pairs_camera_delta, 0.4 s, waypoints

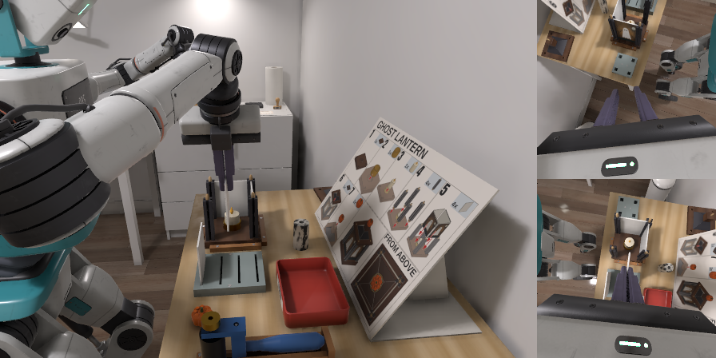R -82 7 692, -3 69 72, 100 -4 8, 2. L -200 -162 1042, 22 97 4, -85 21 -47, 36. Camera 469, 0 -92 -40

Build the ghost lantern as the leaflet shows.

R: position x=-45 y=-78 z=+66 rotation rx=+0.1 ry=-0.2 rz=+0.2 grip=-2 | L: position x=+0 y=+0 z=+0
